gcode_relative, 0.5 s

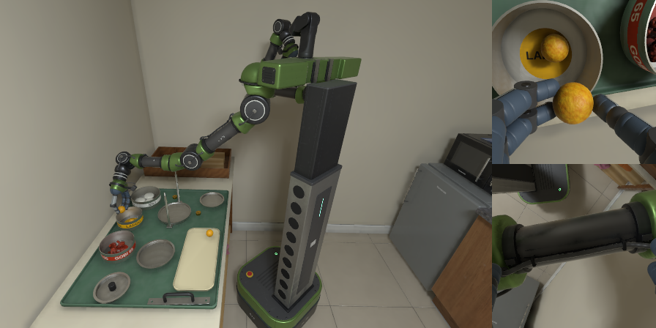R 277 -195 1513, 0 0 -100, 100 0 0, 126, tips 0 -75 146, 12 74 147, -12 74 147. L 468 729 933, -14 16 -98, -62 76 21, 27, tips 0 23 145, 12 -21 147, -12 -21 147. Base. Camera -605 895 1697, 65 -59 -48, -66 -75 3

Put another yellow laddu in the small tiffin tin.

T1 G91 G1 X-0.3 Y-0.1 Z0.1
T2 G91 G1 X0.2 Y0.5 Z0.1 A0.0 B0.0 C0.0 S12.7
